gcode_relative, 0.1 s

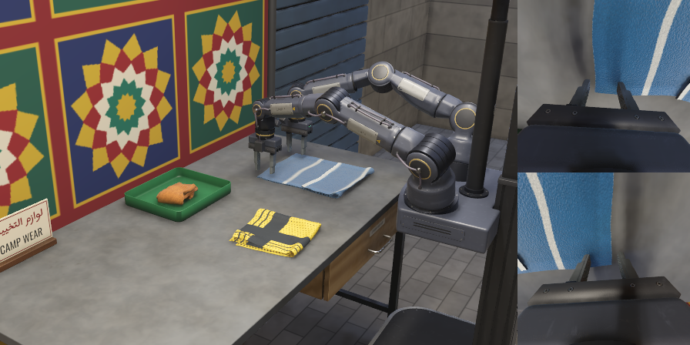R 673 -131 831, -1 0 -100, 100 -3 -1, 50. L 678 93 832, -1 0 -100, -100 2 1, 50. Base. Camera -413 1913 1714, 48 -78 -39, -85 -53 1

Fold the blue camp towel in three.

T1 G91 G1 X-0.5 Y0.1 Z-5.4 A-0.1 B0.0 C0.2 S49.9
T2 G91 G1 X-0.4 Y-0.2 Z-5.6
